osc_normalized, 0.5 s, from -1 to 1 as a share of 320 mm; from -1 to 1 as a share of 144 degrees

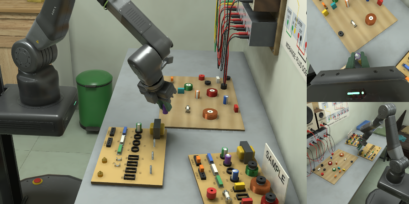R 527 -135 104, 27 44 -86, 85 -53 0, 17. Base. Camera 565 -1333 735, -6 89 -46, 100 7 1

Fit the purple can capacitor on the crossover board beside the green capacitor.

[-0.246, -0.162, -0.091, 0.002, 0.001, -0.077, 0.79, 0.000, 0.000, 0.000]
